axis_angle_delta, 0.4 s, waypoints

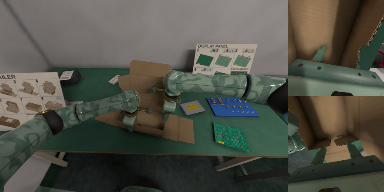R 474 -73 894, 2 0 -100, 99 -14 2, 65. L 432 99 814, 1 0 -100, -99 14 -1, 59. Base. Camera 152 9 1350, 68 7 -73, 11 -99 0

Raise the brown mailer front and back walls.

right position: -1.8 0.3 -1.5; rotation: 0.35 0.94 0.07 1.1; gripper: 6.5
left position: 0.0 0.1 -1.0; rotation: 0.21 0.98 -0.03 1.5; gripper: 6.0
base: 0.0 0.0 0.0
